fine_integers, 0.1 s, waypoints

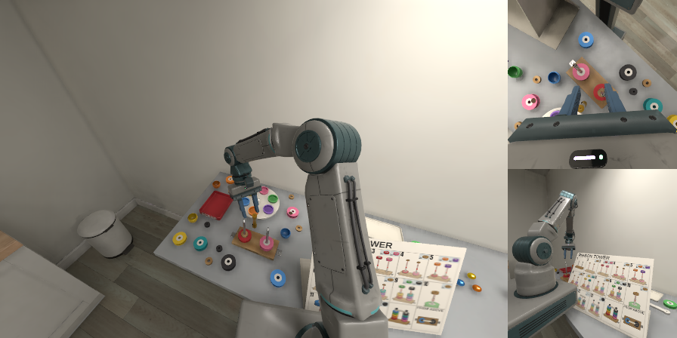R 435 232 199, -37 -26 -89, -57 82 0, 42. Base. Camera 7 162 779, 75 10 -65, 13 -99 0
43544,23238,19897,8078,-25605,1954,4173,0,0,0

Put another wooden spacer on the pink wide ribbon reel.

46387,15776,19491,8102,-25496,1929,4173,43,-1,0
